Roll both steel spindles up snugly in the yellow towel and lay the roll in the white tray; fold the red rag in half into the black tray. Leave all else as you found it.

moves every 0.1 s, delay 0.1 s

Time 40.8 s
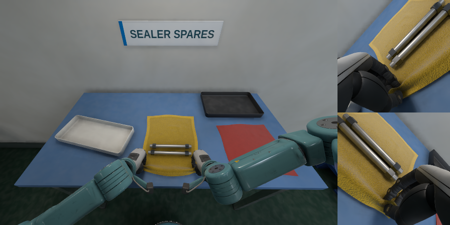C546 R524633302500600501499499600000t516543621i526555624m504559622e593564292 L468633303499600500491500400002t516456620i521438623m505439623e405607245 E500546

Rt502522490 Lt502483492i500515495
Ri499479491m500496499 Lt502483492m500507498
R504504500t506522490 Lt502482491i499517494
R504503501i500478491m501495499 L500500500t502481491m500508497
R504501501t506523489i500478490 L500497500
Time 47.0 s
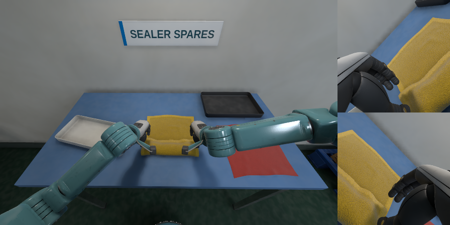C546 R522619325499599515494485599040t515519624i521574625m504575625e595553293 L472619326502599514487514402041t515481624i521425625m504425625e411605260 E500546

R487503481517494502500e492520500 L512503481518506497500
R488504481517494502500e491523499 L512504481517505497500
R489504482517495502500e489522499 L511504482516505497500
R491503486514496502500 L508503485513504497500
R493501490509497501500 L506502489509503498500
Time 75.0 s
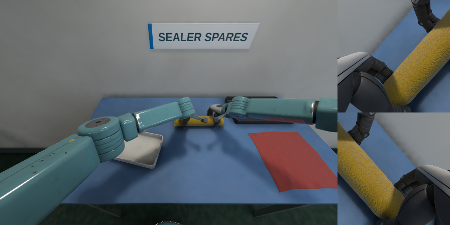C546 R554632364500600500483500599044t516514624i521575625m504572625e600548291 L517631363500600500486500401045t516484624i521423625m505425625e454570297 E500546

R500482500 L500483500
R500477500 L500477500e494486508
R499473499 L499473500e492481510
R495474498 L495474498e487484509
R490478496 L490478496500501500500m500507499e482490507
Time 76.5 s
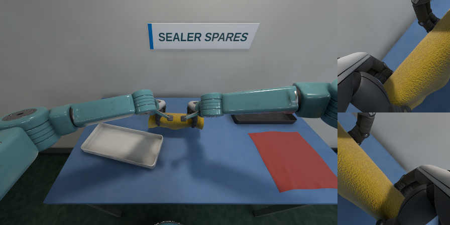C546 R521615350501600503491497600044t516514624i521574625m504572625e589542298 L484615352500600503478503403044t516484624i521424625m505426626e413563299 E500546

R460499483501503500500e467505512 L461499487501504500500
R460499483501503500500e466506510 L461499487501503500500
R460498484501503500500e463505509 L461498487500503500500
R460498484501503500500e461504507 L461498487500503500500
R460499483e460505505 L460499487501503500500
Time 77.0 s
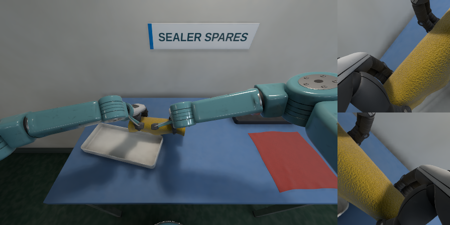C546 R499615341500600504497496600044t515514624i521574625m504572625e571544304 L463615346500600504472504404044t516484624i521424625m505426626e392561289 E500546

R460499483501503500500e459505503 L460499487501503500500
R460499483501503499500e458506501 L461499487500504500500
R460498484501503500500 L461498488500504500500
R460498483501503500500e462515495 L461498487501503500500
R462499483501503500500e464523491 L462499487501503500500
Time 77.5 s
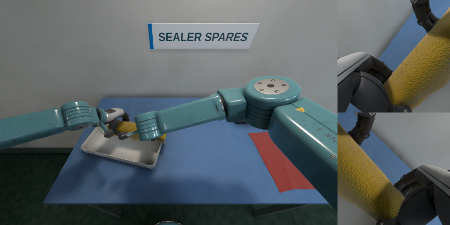C546 R478614333501600506502494600044t515514624i521574625m504572625e550547305 L442614339501600506467506406044t516484624i521424625m505426626e375556273 E500546

R466499486501502500500e469523490 L467499489500503500500
R473499489501502500500e474519490 L473498491
R481499492e481514492 L481499494500502500500
R488499495e488509494 L488498496
R494499497 L494499498
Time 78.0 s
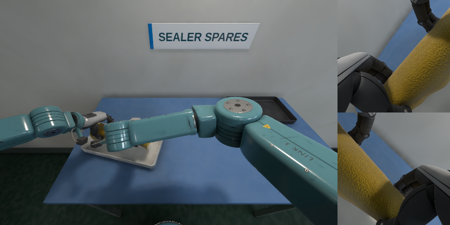C546 R463614327502600507506493600044t515514624i521574625m504572625e535558300 L427614335501600507463507407044t517484624i521424625m505426626e367551260 E500546

hold
hold
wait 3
R501502500500501500500 L501501500
R501505500e500509497 L501504500
R501509500e501517495 L501509501500501499500
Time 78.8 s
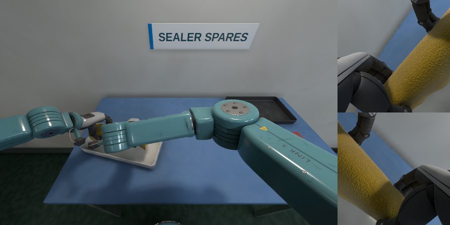C546 R463615326502600507507493600044t516514624i521574625m504572625e533561299 L427615335501600507463507407044t517484624i521424625m505426626e366551259 E500546

R501512501500501500500e501520493 L501512502
R501515501e500521492 L501515501500501500500
R501515500500501500500e500520491 L501515501501501500500
R501515497500501500500e499519491 L501515498
R500515495e498515493 L500514496
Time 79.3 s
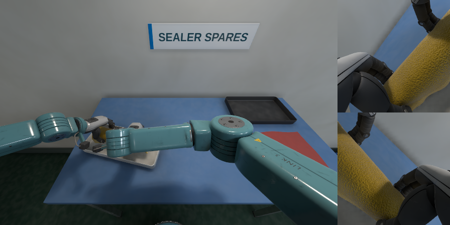C546 R463623327502600506508493599044t516514624i521574625m504572625e533571295 L427623335502600507462507408044t517484624i521424625m505426626e368555260 E500546

R499514493 L498514493500501500500
R498512493e498512493 L498512493
R498509494e498512492 L498508494
R499506496e499509494 L499505496
hold
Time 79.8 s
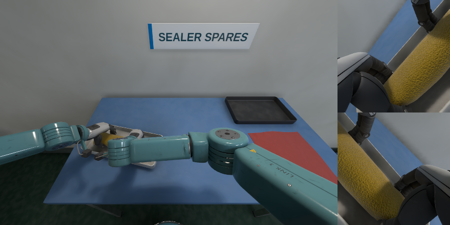C546 R462630324502600507508493599044t516514624i521574625m504572625e533577291 L426629332502600507461507408044t517484624i521424625m505426626e367556259 E500546

L500500499
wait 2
R500500500t500512499i499493499m501496499 L500500500t499488499i499507500m500504499
Rt500504500i500501500m500504500 Lt499497500i499500500m500497499
Rt500495500i500510500m500512500 L500499499500500500500t498506500i500492500m500490499
Rt500492500i500512500m500514500 L500499499t498509500i500490500m500488500
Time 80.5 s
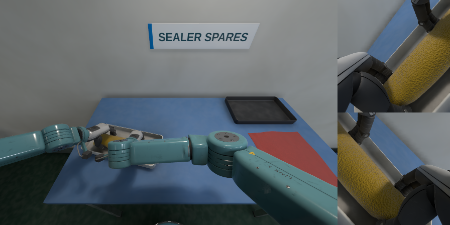C546 R462630323502600507508493599047t516514624i521577625m504575625e533578291 L426630332502600507461507408048t517485624i521422626m504423625e367557259 E500546

Rt499492500i500510500m500512500 Lt499509500i500491500m500490500
Rt499494500 Lt499507500i500494500
Rt500499500i500501500m500502500 L500500500t500502500i500498500m500499500
Rm500499500 Li500501500
hold
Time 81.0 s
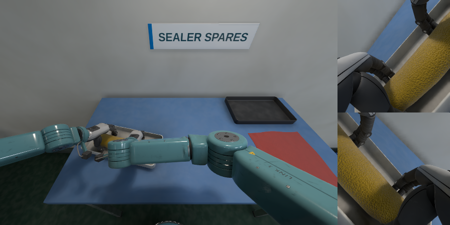C546 R462630323502600507508493599068t515505624i521588626m504589625e533578291 L426630332502600507461507408069t515495624i521411626m504412625e367557259 E500546

Lt500499500
hold
hold
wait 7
R500499500 L500499500
R500495500 L500495500
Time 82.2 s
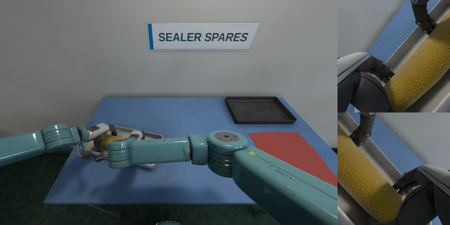C546 R462630323502600506508493599066t515506624i521588626m504588626e533578291 L426630332502600507461507408067t515494624i521413626m504412625e367556259 E500546

R500489500 L500489500
R500482500 L500483500
R500477500 L501477500
R503475499 L502474499500499500500
R507476498 L506475497
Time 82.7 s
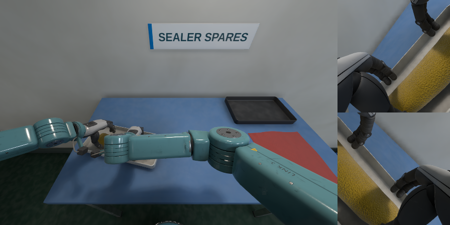C546 R462622323502600507508493599066t515506624i521588626m504588626e533575293 L426622332502600507461507408067t515494624i521413626m504412625e366554258 E500546

R516481497499499500500 L516481494499497500500
R528488495499498500500e528495510 L527489489499495500500
R538495493499498500500e539491513 L537496485498493500500
R544499491499497500500e545493511 L542499482498492500500
R547501490498497500500e549498505 L544501481498492500500
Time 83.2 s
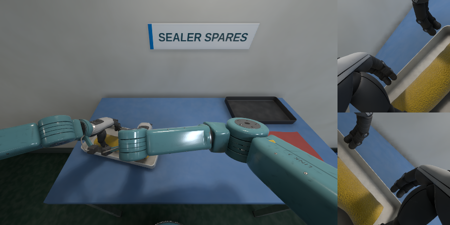C546 R475615321501600506506494600066t515506624i521588626m504588626e544572298 L439615327501600505469505405067t515494624i521413626m504412625e368554262 E500546

R548501490498497500500e550500500 L545501481498492500500
R548501491498496500500e550499496 L545501481498492500500
R548502491498496499500e551498493 L545501480498492501500
R548502490498497499500e551496490 L544501481498491501500
R547501490498497500500e551494486 L543501481498492500500
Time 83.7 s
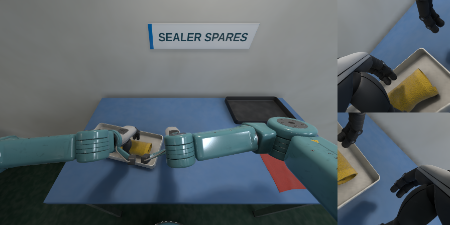C546 R503615315501600503498497600066t515506624i521588626m504588626e577570296 L465615315500600502486502401067t515494624i521413626m504412625e388569282 E500546

R546501491498497500500e551492483 L536501484499493500500
R544501491498497500500 L527501488499495501500
R537501492498497500500 L517501493499497501500
R527500495
R515500497 L501500499
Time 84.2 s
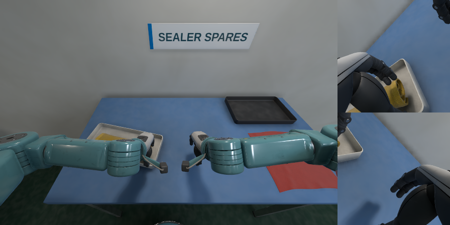C546 R524616310500600500493500600066t515506624i521588626m504588626e599566286 L477616310500600500494500400067t515494624i521413626m504412625e403575289 E500546

R506500499
R501501500 L500500500
hold
hold
hold
B500496500
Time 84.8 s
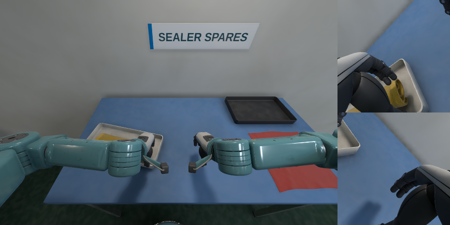C546 R526616310500600500493500600066t515506624i521588626m504588626e601566285 L478616309500600500494500400067t515494624i521413626m504412625e403575289 E500546

B501489500
B501480500
B501472500
B501465500
B502458500
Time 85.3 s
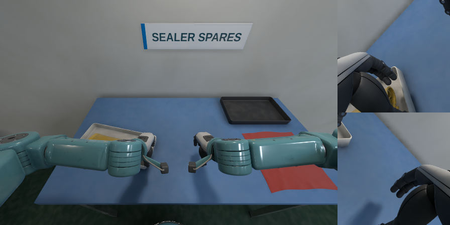C546 R526616310500600500493500600066t515506624i521588626m504588626e599566285 L478616309500600500494500400067t515494624i521413626m504412625e401575289 E500546

B503452500
B503447500
R501500500 B503442500
B503438500
B503435500
